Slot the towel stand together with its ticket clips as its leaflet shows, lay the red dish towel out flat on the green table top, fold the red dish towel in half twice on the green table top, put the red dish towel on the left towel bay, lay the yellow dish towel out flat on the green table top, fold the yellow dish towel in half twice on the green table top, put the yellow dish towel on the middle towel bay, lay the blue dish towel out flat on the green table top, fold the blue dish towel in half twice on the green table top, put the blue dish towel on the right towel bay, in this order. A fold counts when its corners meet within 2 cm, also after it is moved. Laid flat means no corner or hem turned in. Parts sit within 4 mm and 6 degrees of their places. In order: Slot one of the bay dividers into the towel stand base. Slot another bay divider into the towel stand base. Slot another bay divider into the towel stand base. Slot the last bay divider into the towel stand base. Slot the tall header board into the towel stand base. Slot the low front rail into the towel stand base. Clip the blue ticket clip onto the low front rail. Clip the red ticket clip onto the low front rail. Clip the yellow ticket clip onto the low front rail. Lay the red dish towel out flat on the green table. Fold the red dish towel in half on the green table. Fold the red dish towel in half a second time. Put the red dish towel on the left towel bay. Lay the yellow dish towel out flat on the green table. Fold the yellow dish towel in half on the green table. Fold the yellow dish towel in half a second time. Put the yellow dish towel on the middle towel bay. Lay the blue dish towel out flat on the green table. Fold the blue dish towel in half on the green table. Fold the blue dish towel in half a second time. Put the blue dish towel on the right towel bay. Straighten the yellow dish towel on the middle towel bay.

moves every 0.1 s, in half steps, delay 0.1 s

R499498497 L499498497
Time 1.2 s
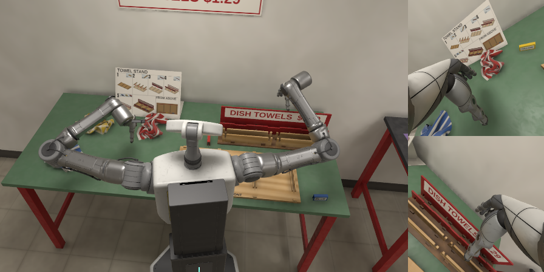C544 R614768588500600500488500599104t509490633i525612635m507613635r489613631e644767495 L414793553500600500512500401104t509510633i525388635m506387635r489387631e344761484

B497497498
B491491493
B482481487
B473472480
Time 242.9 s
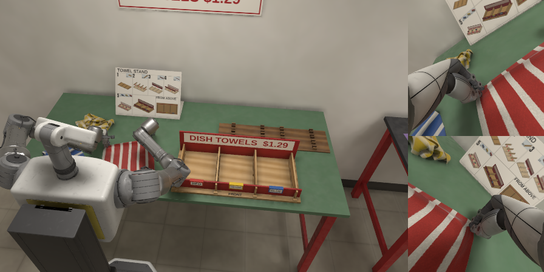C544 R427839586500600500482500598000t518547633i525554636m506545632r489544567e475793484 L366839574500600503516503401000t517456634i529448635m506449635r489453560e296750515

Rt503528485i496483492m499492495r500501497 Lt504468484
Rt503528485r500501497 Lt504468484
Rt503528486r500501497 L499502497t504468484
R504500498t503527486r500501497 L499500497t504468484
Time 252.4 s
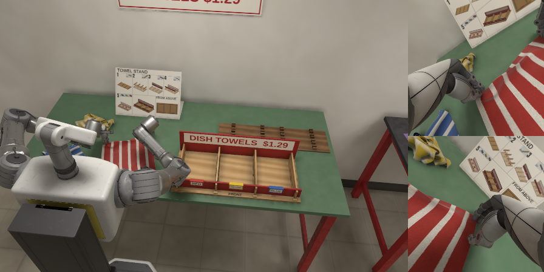C544 R426836587499600501479499598038t514524634i526578635m507578635r489543571e475792484 L366829572499600500515500401000t517456634i529448635m506449635r489453560e294743516

R499492506 Lt504468484
R500492507498500499500 Lt504468484
Lt504468484
R500496500498500499500 Lt504468484
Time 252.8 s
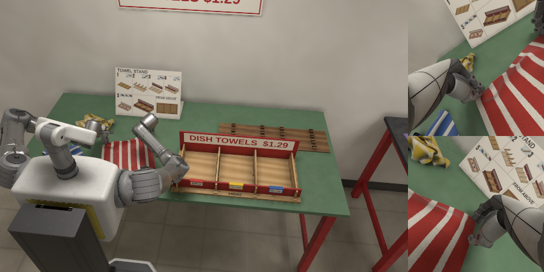C544 R426834589500600499479501598038t514524634i526578636m507578635r489543571e473790487 L366829572499600500515500401000t517456634i529448635m506449635r489453560e294743516

Lt504468484
Lt504468484
R501498498 Lt504468484
Lt504468484
Lt504468484
Lt504468484
Lt504468484
Lt504468484
Lt504468484
R500498500 Lt504468484
R497500501 Lt504468484
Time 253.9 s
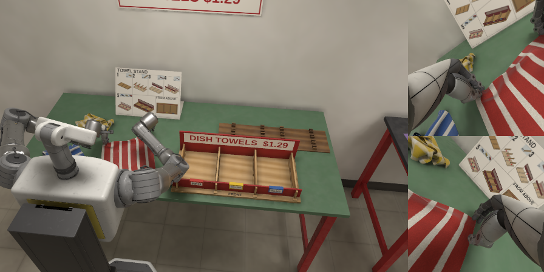C544 R426834589501600498479502598038t514524634i526578636m507578635r489543571e473790488 L366829572499600500515500401000t517456634i529448635m506449635r489453560e294743516

R495500504 Lt504468484
R493502508499498502500 Lt504468484
R491502511 Lt504468484
R491502511502498501500 Lt504468484
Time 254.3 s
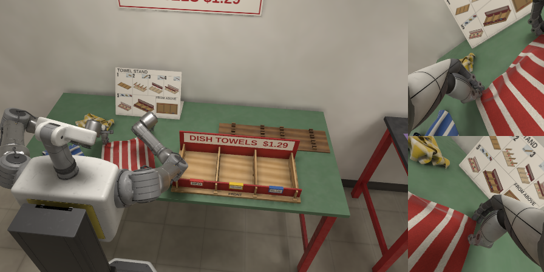C544 R425835591500600498479502598038t514524634i526578636m507578635r489543571e471789489 L366829572499600500515500401000t517456634i529448635m506449635r489453560e294743516

R491500511 Lt504468484
R492502509502498501500 Lt504468484
R493506505 Lt504468484
R496510502500498500500 Lt504468484
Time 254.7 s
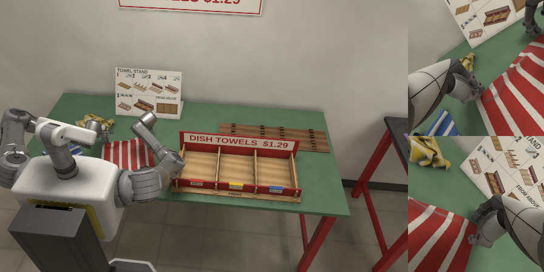C544 R423836594500600498477502597038t514524634i526578636m507578635r489543571e468787491 L366829572499600500515500401000t517456634i529448635m506449635r489453560e294743516

R500510500 Lt504468484
R501510498 Lt504468484
R501508498 Lt504468484
R501504498 Lt504468484
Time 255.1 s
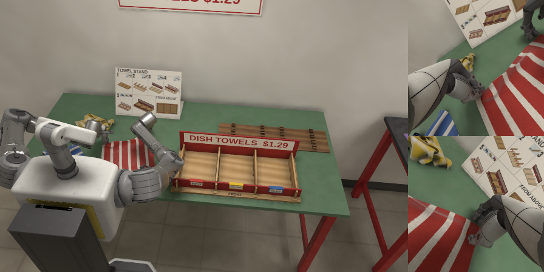C544 R422838594500600498476502597038t514524634i526578636m507578635r489543571e467787491 L366830572499600500515500401000t517456634i529448635m506449635r489453560e294743516

Lt504468484
Lt504468484
Lt504468484
Lt504468484
Lt504468484
R502502497 Lt504468484
R502504497 Lt504468484
R500506496 Lt504468484
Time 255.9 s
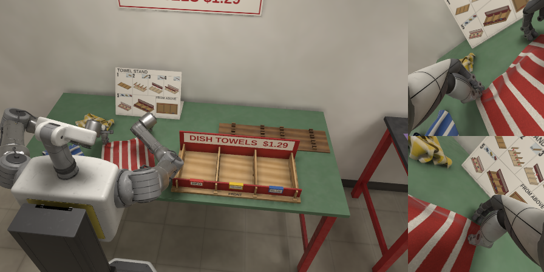C544 R422839595500600498476501597038t514524634i526578635m507578635r489543571e467787491 L366829572499600500515500401000t517456634i529448635m506449635r489453560e294743516

Lt504468484
Lt504468484
Lt504468484
Lt504468484
R502506497m499500500 Lt504468484
Lt504468484
Lt504468484
Rt500502500i500498500m500498500 Lt504468484
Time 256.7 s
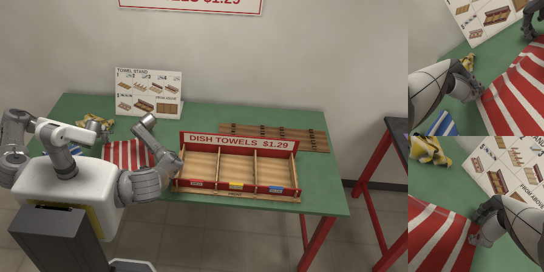C544 R422839595500600499476501597038t514523634i526578635m506578635r489543571e467787491 L366829572499600500515500401000t517456634i529448635m506449635r489453560e294743516

Rt501504500i500495500m501496500 Lt504468484
Rm501496500 Lt504468484
Rt501504500i500495500m500496500 Lt504468484
R500504496t501504500i500494500m500495500 Lt504468484
Lt504468484
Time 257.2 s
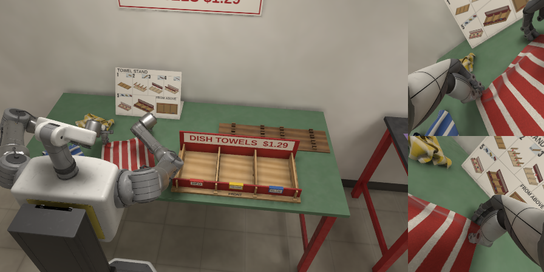C544 R422839595500600499477501597031t515527634i526576636m507573635r489543571e467787491 L366829572499600500515500401000t517456634i529448635m506449635r489453560e294743516

Rt501504500i500493499m500495500 Lt504468484
Ri500493499m500495500 Lt504468484
Rt501504500i500493499m500495500 Lt504468484
Rm500495500 Lt504468484
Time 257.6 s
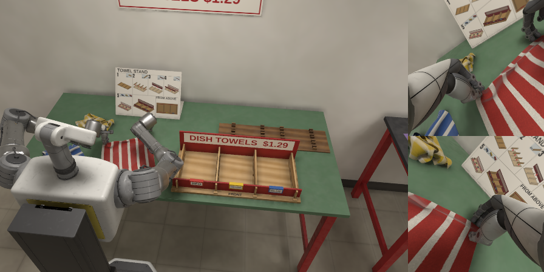C544 R422839595500600499477501597021t515531634i526568635m507567635r489543571e466787491 L366829572499600500515500401000t517456634i529448635m506449635r489453560e294743516

Rt501504500i500496500m500495500 Lt504468484
Rt501504500i500497500m500495500 Lt504468484
R502506497t501505500i500496500m500495500 Lt504468484
Rt501505500i500496500m500495500 Lt504468484
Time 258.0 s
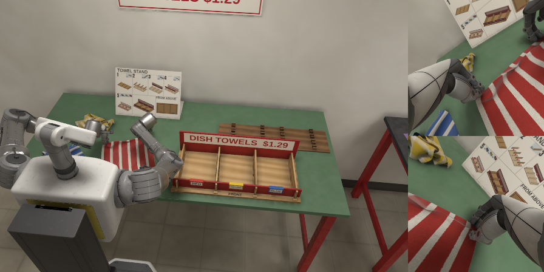C544 R422839594500600498476502597014t516533634i526564635m507561635r489543571e466787491 L366829572499600500515500401000t517456634i529448635m506449635r489453560e294743516

R502504497t501503500m500495500 Lt504468484
Rt500501500i500496501m500494500 Lt504468484
Ri500496501m500494500 Lt504468484
Ri500495500m500494500 Lt504468484
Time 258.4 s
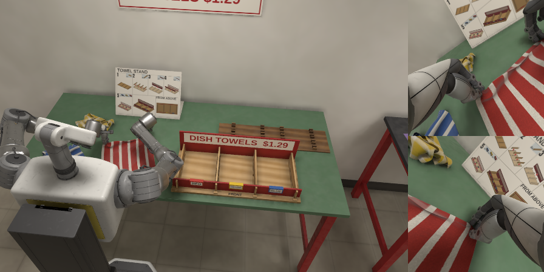C544 R422839594500600498476502597008t516534635i526560636m507556636r489543571e466787491 L366829572499600500515500401000t517456634i529448635m506449635r489453560e294743516

Ri500493499 Lt504468484
Rt501505499i499496499m500498499 Lt504468484
Rt502518495i497492497m499493496r500500498 Lt504468484
Rt503530489i496487494m498487492r500500497 Lt504468484
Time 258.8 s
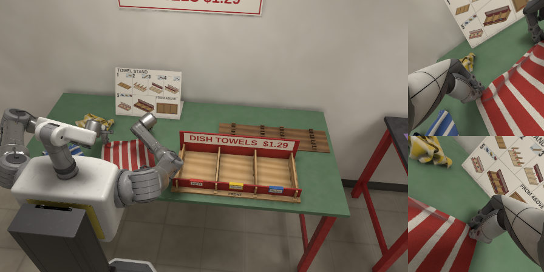C544 R422839595500600498476502597002t516535635i526553635m507552636r489543571e466787491 L366829572499600500515500401000t517456634i529448635m506449635r489453560e294743516

Rt504534485i496487493m497485491r500500497 Lt504468484
Rt504535485m498487492r500500497 Lt504468484
Rt504535485r500500497 Lt504468484
Rt504534485r500500497 Lt504468484
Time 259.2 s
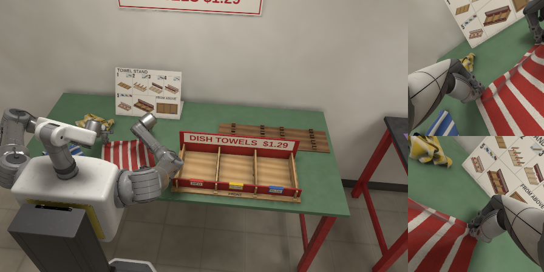C544 R422839595500600498476502597000t516537634i527550634m507548634r489544567e466787491 L366829572499600500515500401000t517456634i529448635m506449635r489453560e294743516

Rt504535485r500501497 Lt504468484
Rt504535485r500501497 Lt504468484
Rt504535485r500501497 Lt504468484
Rt503529486m499492494r500501497 Lt504468484
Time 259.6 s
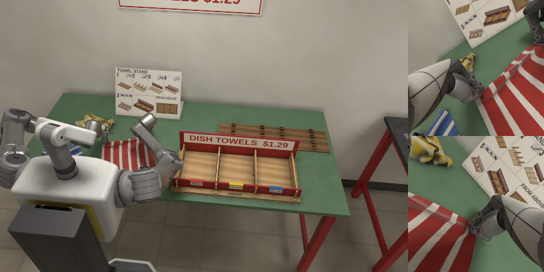C544 R422839594500600498477502597000t518544633i526548634m506544632r489545564e466787491 L366829572499600500515500401000t517456634i529448635m506449635r489453560e294743516

R500498496t503528486 Lt504468484
R501494494t503528486r500501498 Lt504468484
R504490493500502500500t503528487i494489495r500501499 Lt504468484
R504484493t503528487 Lt504468484
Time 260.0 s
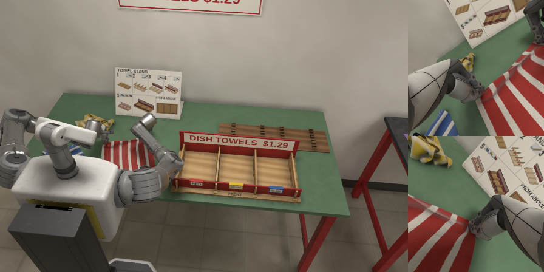C544 R422839594500600498477502597000t518545633i527549634m506543631r489546561e467788491 L366830573499600500515500401000t517456634i529448635m506449635r489453560e294743516

R502480492502502501500t503527487 Lt504468484
R503480490t503526487i493486493m499494496 Lt504468484
R503482490503502499500t503526487 Lt504468484
R502482492501502498500t503526487 Lt504468484
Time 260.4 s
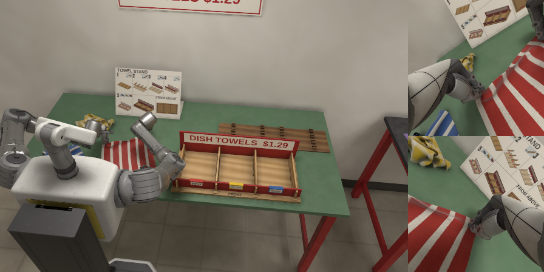C544 R423835593500600499478501598000t518547632i527552635m506542630r489546560e469788490 L366829572499600500515500401000t517456634i529448635m506449635r489453560e294743516

R501484491500502500500t503525487 Lt504468484
R502482492500502500500t500510496i496495497m500505501r500500501 Lt504468484
R503482490500502500500t500510496r500500502 Lt504468484
R503484490500502500500t502521490i495488494m500499498r500499502 Lt504468484
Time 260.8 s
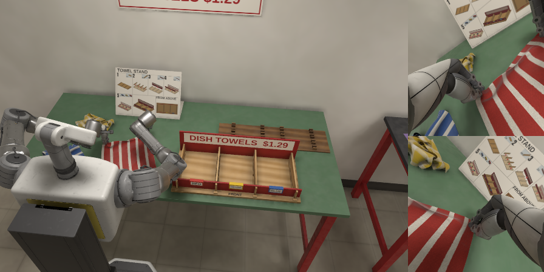C544 R423832591500600500480500598000t518548632i526554635m506544630r489546561e470789489 L366829572499600500515500401000t517456634i529448635m506449635r489453560e294743516

R502486492500502500500t502519491i496487494m500498498r500501498 Lt504468484
R503488495t502509496i498492497m500502501 Lt504468484
R502492497t500499500i498496499m500506504 Lt504468484
R502496497t499494501i499499500m500508505 Lt504468484
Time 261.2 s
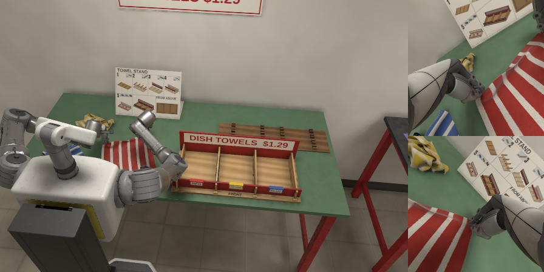C544 R423830590500600500481500598000t519549632i527556636m506546630r489547560e471789489 L366829572499600500515500401000t517456634i529448635m506449635r489453560e294743516

Rm500507504r500499502 Lt504468484
Rr500498504 Lt504468484
Rr500498504 Lt504468484
Rm500507503r500499503 Lt504468484
